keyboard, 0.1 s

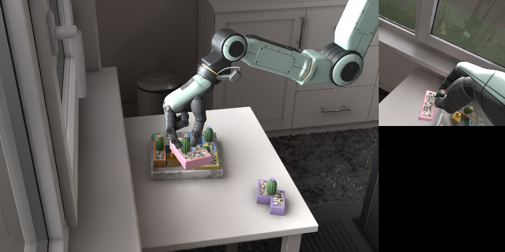R -9 693 1045, 4 97 -25, -98 0 -18, 7, tips 19 38 149, 21 74 150, 8 54 76, -14 51 68. Base. Camera 851, 0 53 85, 100 0 0

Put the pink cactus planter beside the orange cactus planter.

> a2 w5 q5 x7
